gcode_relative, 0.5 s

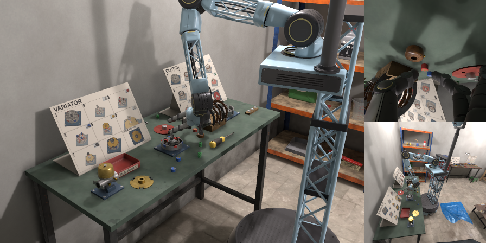R 521 20 37, 35 -57 -74, 85 52 0, 31, tips 0 -28 176, 30 125 157, 0 26 178, -30 125 157. Camera -128 1570 832, 38 -82 -42, -91 -42 0

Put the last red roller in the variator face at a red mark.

G91 G1 X-0.1 Y0.1 Z-10.1 A0.0 B0.0 C0.0 S31.3
